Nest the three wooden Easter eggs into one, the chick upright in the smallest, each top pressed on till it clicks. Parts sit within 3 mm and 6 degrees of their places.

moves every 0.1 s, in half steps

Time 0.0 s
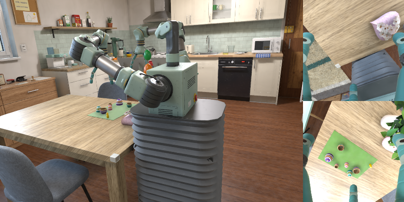C516 R476550654500600500459500409142t500418647i571541647m429541647e541490625 L426556558500600500541500591142t500582647i571459647m429459647e420508489

R502496497 L502498497t500499500i499501500m501501500
L497500491500498500500t500491500i492505500m508505500
L486502481501496503500t500488500i490506500m510506500
L466506464499492504500t500489500i490505500m510505500
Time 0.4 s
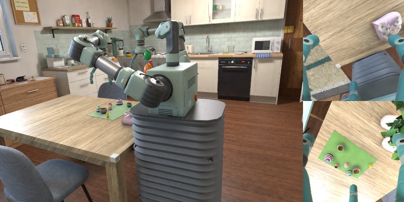C516 R476550654500600500459500409142t500418647i571541647m429541647e541490625 L424557556499600500540501592128t500572647i562464647m438464647e420508487

L449510443499492504500t500492500i491505500m509505500
L433516423499492504500t500494500i490505500m510505500
L426518409501492506500t500495500i490506500m510506500
L427520400501492506500t500495500i491506500m509506500
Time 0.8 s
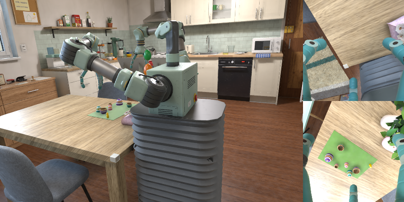C516 R476550654500600500459500409142t500418647i571541647m429541647e541490625 L413560545497600499535502594109t500565647i553469647m447469647e415510475

L432520396499490504500t500493500i490506500m510506500
L437522392498490506500t500492500i490506500m510506500
R501498498 L441522390498492506500t500492500i490506500m510506500
L448522385499492504500t500492500i490506500m510506500
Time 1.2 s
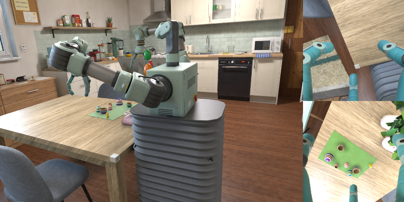C516 R476550654500600500459500409142t500418647i571541647m429541647e541490625 L399565522493600499529503596083t500555647i540477647m460477647e412513455

L452520383499492504500t500492500i489506500m511506500
L459520380499492504500t500491500i489506500m511506500
L464522379498492506500t500489500i489506500m511506500
L473522377499492504500t500488500i495503500m505503500
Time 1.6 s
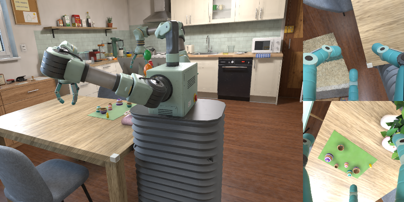C516 R476550654500600500459500409142t500418647i571541647m429541647e541490625 L391570500490599498524504597056t500543647i528484647m472484647e414517435

L478522376498490503500t500488500i495503500m505503500
L485522376499490504500t500487500
L493524376498492506500t500495499i492504498m508504498
L499524373498492506500t500485495i480512491m520512491
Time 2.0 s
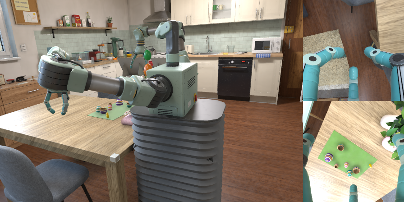C516 R476550653500600500459500409142t500418647i571541647m429541647e541490625 L388574476487599498518505598039t500531647i522487646m478487646e420523415

L505522375498492503500t500496498i496502498m504502498
L514522376498492503500t500499501i505497502m495497502
L520524377498492503500
L528524377499490504500t500502502
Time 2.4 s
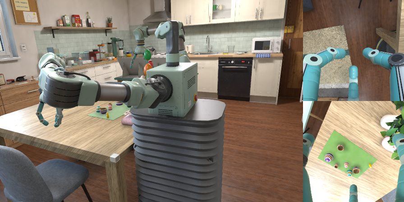C516 R476550653500600500459500409142t500418647i571541647m429541647e541490625 L390579453484599496513506599037t500528646i522487646m478487646e432532397

L533524380499490504500
L539522382498492506500
L546524385497492505500
L554524387498492503500
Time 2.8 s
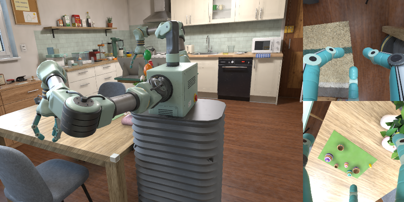C516 R476550653500600500459500409142t500418647i571541647m429541647e541490625 L396583433481598496507506600039t500528647i524486647m476486647e447547382

L561526392498492503500
L566524395498490503500e592584462
L571524398498490503500e607560464
L575522403498490503500e620538466
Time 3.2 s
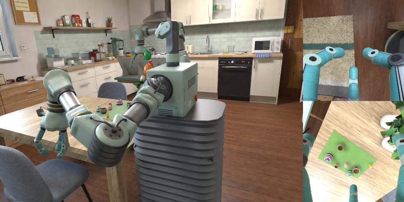C516 R476550653500600500459500409142t500418647i571541647m429541647e540490625 L409589411479598495501506600039t500528647i524486647m476486647e465564374

L576520413497492505500e623520473
L564516434497492505500e602506483
L547510457497492505500e579498489
L527504477498492503500e544494495
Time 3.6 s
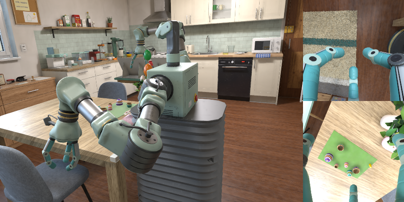C516 R476550653500600500459500409142t500418647i571541647m429541647e540490625 L420593399476597492495507600039t500528647i524486647m476486647e486567370

hold
hold
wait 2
L503498499
hold
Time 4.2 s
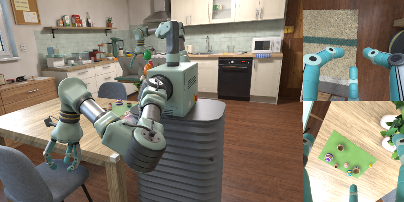C516 R476550653500600500459500409142t500418647i571541647m429541647e540490625 L421593398476597491494507600039t500528647i524486647m476486647e488566369

L503496499
L503496499
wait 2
B500500499
B499500493
